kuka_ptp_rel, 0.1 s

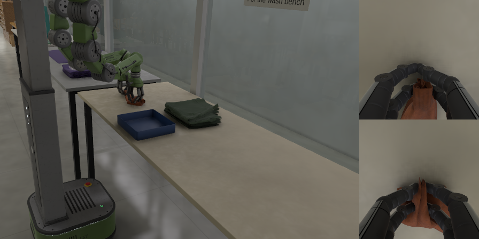R joints -33 -1 33 67 138 123 45, 438 31 832, 0 0 -100, -57 82 0, 1, tips 18 -5 147, 18 12 147, -18 9 147, -18 -11 147. L joints 6 -8 30 77 137 123 -49, 459 239 815, 0 0 -100, 100 0 0, 0, tips 18 1 147, 18 -8 147, -18 -3 147, -18 15 146. Torso joints 777. Base. Camera -368 -1621 1459, 53 76 -38, 83 -55 6

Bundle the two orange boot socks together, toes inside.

R: GRIP(0.0)
R: SET_thumb({thumb_x 0.0, thumb_y -21.0, thumb_z 10.5})
R: SET_index({index_x 0.0, index_y 23.0, index_z 14.5})
R: SET_middle({middle_x 0.0, middle_y 24.0, middle_z 15.0})
R: SET_ring({ring_x 0.0, ring_y -22.5, ring_z 14.5})
